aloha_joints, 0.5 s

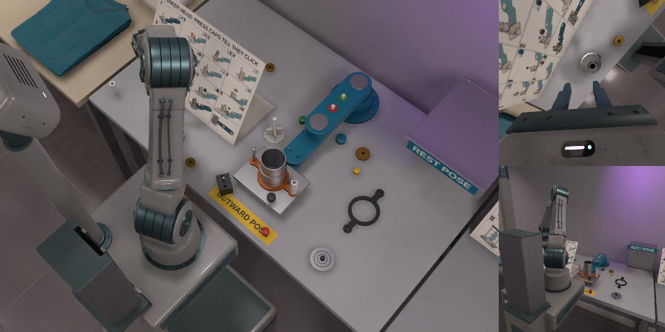R joints -23 26 33 117 -21 43 118, 341 330 181, 0 -1 -100, -77 -64 1, 42. Torso joints 562. Base. Camera -160 -522 1555, 32 33 -89, 68 -73 -3
[-0.398, 0.453, 0.568, 2.048, -0.358, 0.744, 2.064, 0.38, 0.562, 0.000, 0.000, 0.000]

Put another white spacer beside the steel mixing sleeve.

[-0.659, 0.682, 0.530, 1.741, -0.442, 0.842, 2.266, 0.38, 0.563, 0.000, 0.000, 0.000]
